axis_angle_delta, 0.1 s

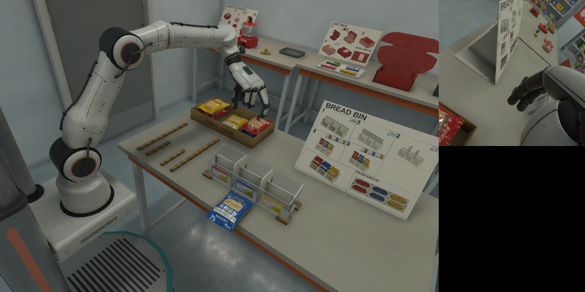R 669 -231 193, -5 -3 -100, -1 -100 3, 104, tips 21 4 177, 34 129 178, 9 129 178, -14 57 94, -31 56 85. Base. Camera -212 -718 723, 67 46 -59, 61 -79 7

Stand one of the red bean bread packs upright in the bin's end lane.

position: 4.9 0.6 -2.4; rotation: 0.42 -0.91 0.02 1.4; thumb: 0.0 0.0 0.0; index: 0.0 0.0 0.0; middle: 0.0 0.0 0.0; little: 0.0 0.0 0.0
base: 0.0 0.0 0.0
